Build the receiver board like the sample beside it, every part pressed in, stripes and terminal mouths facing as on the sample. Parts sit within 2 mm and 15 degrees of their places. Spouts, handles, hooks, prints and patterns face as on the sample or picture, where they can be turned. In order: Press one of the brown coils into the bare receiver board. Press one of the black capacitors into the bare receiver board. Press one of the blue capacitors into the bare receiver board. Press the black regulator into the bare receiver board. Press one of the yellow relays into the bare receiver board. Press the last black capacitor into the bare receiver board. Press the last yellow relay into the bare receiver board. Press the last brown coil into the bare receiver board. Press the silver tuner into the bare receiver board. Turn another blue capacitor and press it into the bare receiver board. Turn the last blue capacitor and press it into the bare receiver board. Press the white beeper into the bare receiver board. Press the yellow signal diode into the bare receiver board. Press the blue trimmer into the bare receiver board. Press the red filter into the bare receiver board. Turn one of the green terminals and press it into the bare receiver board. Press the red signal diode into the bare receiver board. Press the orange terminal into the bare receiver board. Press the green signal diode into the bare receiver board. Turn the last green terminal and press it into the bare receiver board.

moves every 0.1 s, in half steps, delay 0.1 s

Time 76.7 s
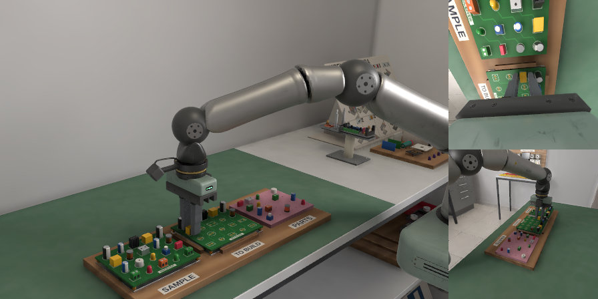C519 R483629488501600500431500572020e569551510

R523456512
R545456526
R564468538
R577488544
R584498547500500500500
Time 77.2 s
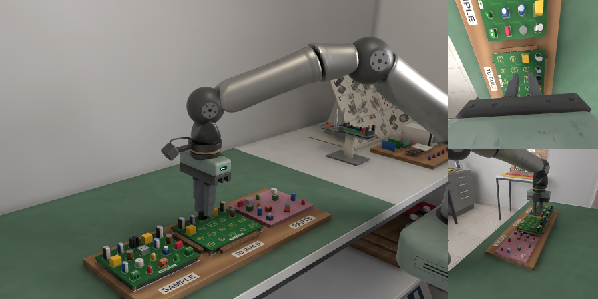C519 R495620494500600500431500572020e580533516

R584500547
R583500546
R584500547e563446516
R583500549
R582500548
